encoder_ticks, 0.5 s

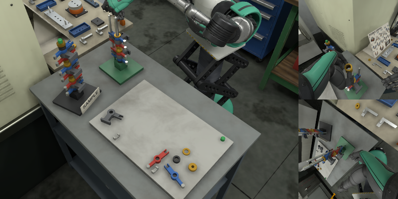R joints -1 77 31 119 122 -80 105, 404 -236 247, -2 99 -17, 40 -15 -90, 96, tips 15 -12 123, 21 106 124, 4 106 125, -13 107 122, -28 104 102. L joints 130 26 -89 92 96 -65 76, 508 -85 361, -5 -48 -88, -99 11 0, 12, tips 17 -28 107, 17 -64 108, 6 -45 63, -10 -42 56, -22 -42 51. Torso joints 230. Base. Camera 918 925 1079, -31 -55 -77, -86 50 -1
2035,2922,2397,3404,3436,1133,3238,96,15,-12,123,21,106,124,4,106,125,-13,107,122,-28,104,102,3528,2339,1039,3091,3138,1311,2917,12,17,-28,107,17,-64,108,6,-45,63,-10,-42,56,-22,-42,51,230,0,0,2048

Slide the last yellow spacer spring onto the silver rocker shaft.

2035,2921,2398,3404,3435,1132,3238,96,15,-12,123,21,106,124,4,106,125,-13,107,122,-28,104,102,3505,2347,1022,3142,3091,1344,2962,0,16,-32,105,18,-57,105,6,-45,63,-11,-42,56,-22,-42,51,230,0,0,2048
